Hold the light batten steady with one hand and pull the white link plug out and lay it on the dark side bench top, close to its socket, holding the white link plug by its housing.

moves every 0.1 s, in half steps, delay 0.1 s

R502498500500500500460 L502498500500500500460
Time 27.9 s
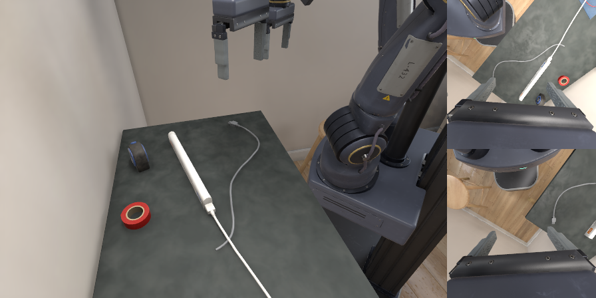C538 R539568458500600500437500422110e616510470 L509549380500600500437500422110e581508356

R497502497500500502460 L500502498500500500460
R488506491498502501460 L500508494500502500460
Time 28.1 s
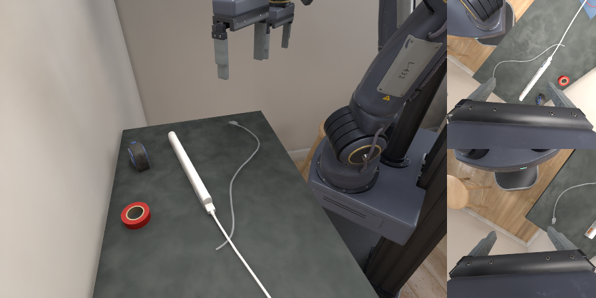C538 R538568458500600500437500422101e616510469 L509549380501600500437500422106e581508355

R470512478497506505460 L494518484500506500460
R448518468494510509460 L489530477500508500460
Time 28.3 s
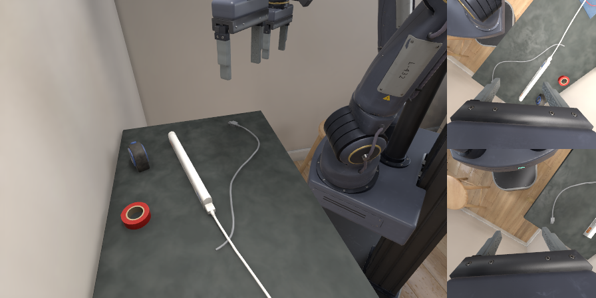C538 R536570456499600499436498423073e614510469 L508551379501600500436500423077e581508355

R430526458493512511471 L484542467500510500465
R419532453491512512500 L479552460500514502500
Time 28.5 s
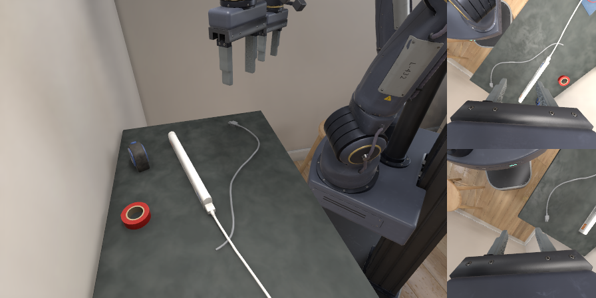C538 R531572453496600497434495425051e612511468 L507554377501600500434500425056e581508355

R414532448490514514500 L474560454500516502500
R414532450490514514500 L474560454500516500500
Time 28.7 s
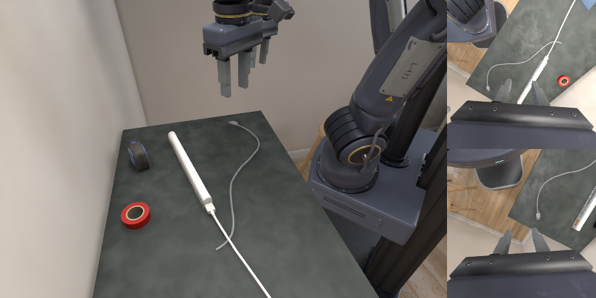C538 R522575448492599494431490428044e605513466 L504560372500600500430500428042e580508355

R410532447488514516500 L475562452500516500500
R410532447488514516500 L475562452500516502500
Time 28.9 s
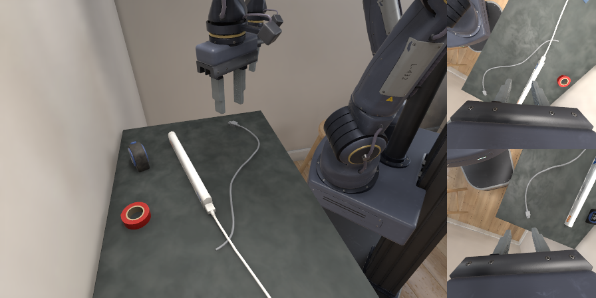C538 R510579441486598490427483434044e595517462 L501568366501600500425501434042e578508355

R414530448490514514500 L477560453500514502500
R414532448490516514500 L475560452500516502500
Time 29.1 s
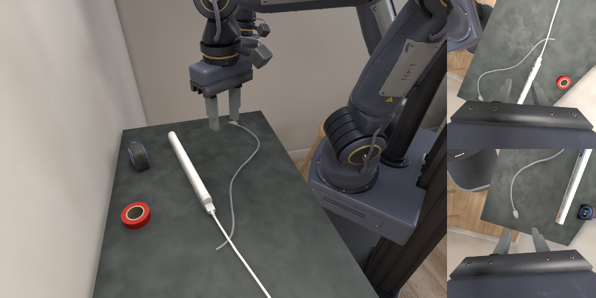C538 R501583436481597487425477438044e589521459 L498575362500600500422500438042e576508355

R412532449490516516500 L475562452500516500500
R412532449490514516500 L476562455500516500500
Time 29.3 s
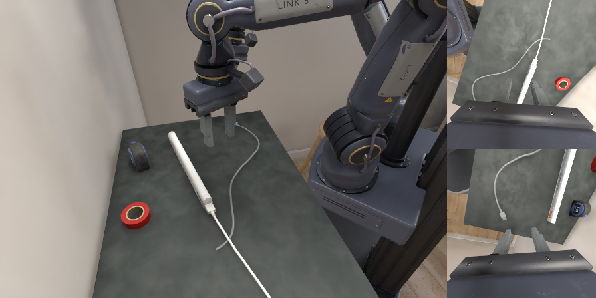C538 R492586431475596485423472444044e583525456 L495581357501600500418501442042e572508355

R412532449490514516500 L476562457500516502500
R413532452488516516500 L478564457500516502500
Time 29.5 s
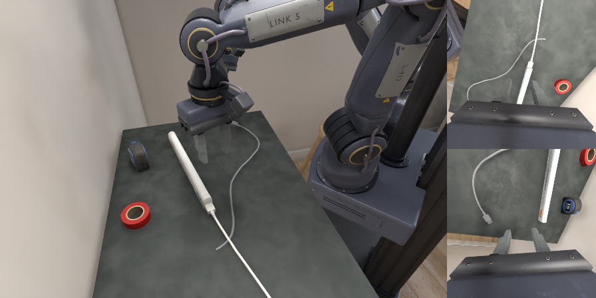C538 R483590425470594484422466448044e577531452 L492588352500600500415501447042e568509355

R419536455488516516500 L482562465500516502500
R429538462488516516500 L489552477500514502500
